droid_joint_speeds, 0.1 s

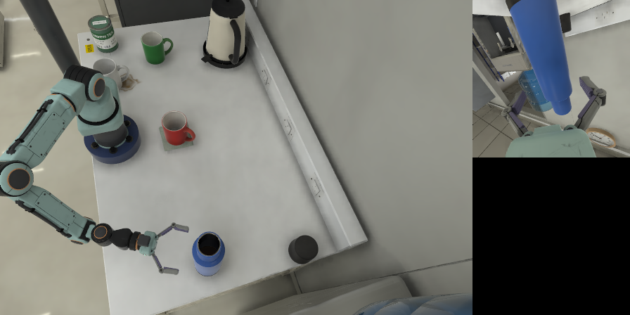R joints 124 77 26 103 -65 1 91, 141 -438 135, 89 -46 0, 46 89 0, 91. Camera 156 -587 907, 22 41 -88, 95 -30 9

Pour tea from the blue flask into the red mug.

[-0.35, 0.15, 0.18, -0.38, 0.22, -0.19, 0.20, 0.01]
